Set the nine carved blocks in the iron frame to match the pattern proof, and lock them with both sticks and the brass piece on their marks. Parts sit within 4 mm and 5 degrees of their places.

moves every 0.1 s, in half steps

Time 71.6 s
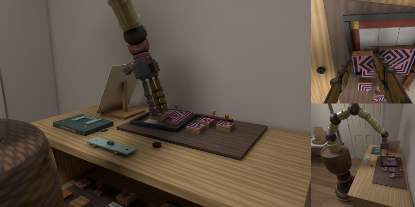C514 R503562475527595485548500588049e452426414

R502502499
R501504498
R499506498
R499508496
R501506496
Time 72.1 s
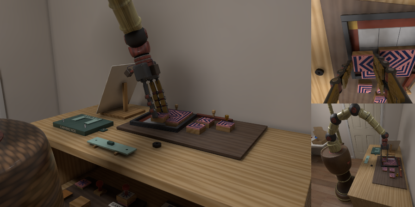C514 R503564475527595485548500588049e452428415

R501506496
R501506498
R499508496
R501506496
R502506494
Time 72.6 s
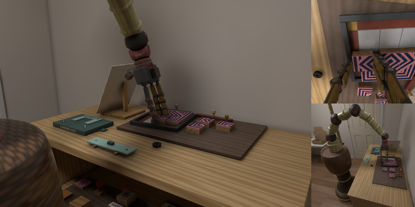C514 R503567475527595485548500588049e453429415

R504504495
R504504495500500500510
R504502495500500500505
hold
hold
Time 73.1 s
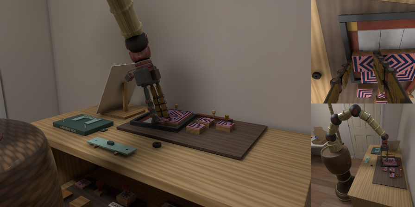C514 R504568475527595485548500588049e453430416

hold
hold
R497494497502500499500
R497490495512496493500
R495486495520492489500
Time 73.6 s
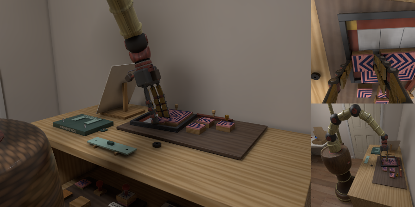C514 R504569475529595489547496588054e452429414

R494484492522492488500
R496486493522492488500
R497490497520492489500
R499494502512496495500
R503498505
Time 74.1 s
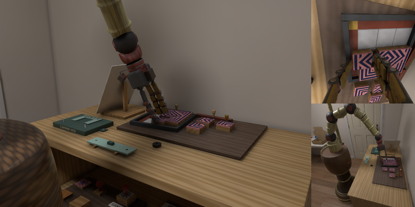C514 R503566474538592507540476589054e448423407

R506498508
R506498508
R505496505
R505496505
R505494505
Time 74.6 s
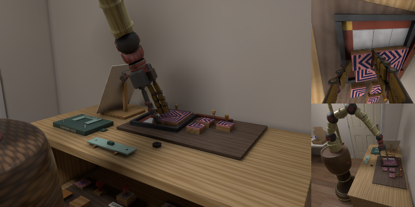C514 R504567477538592507540476588054e449424408

R505496505
R505496505
hold
R499496496
R496496491
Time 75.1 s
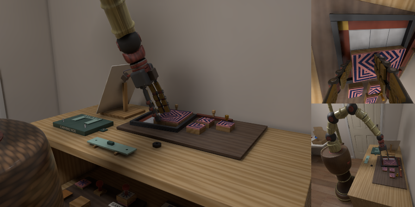C514 R505566478538592507540476588054e450425409

hold
hold
hold
R505476495500500500507
R513456491500498500500
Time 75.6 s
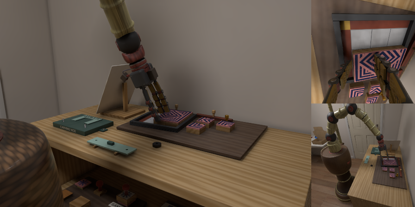C514 R505565477538592507540477589054e449424408

R529456487499484502500
R541474480496470505500
R549484481496466505500
R551488481495466505500
R551490481495464505500
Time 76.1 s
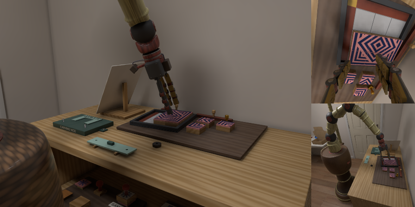C514 R516558474532594513518480596061e456418402

R550490483495464503500
R549492481493464502500
R549492481493464502500
R550492483493464502500
R551496481493462502500
